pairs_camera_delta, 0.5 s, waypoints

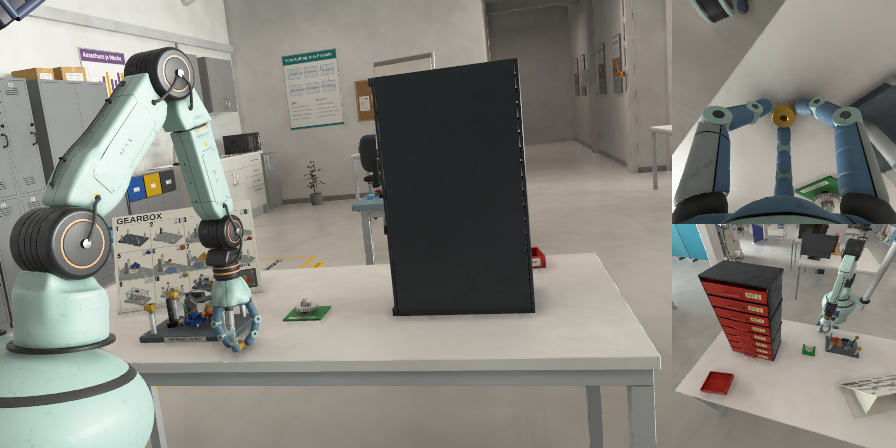R -221 263 1388, 11 98 16, -1 -16 99, 32, tips 0 -24 146, 20 12 146, -21 12 146. Base. Camera 472, -12 -98 -16

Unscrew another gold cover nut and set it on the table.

position x=-2 y=-12 z=-2 rotation rx=+0.2 ry=+1.7 rz=+0.3 grip=+8 thumb thumb_x=+0 thumb_y=-3 thumb_z=+0 index index_x=+3 index_y=+2 index_z=+0 middle middle_x=-3 middle_y=+2 middle_z=+0 | base forward=+0 left=+0 turn_left=+0.0
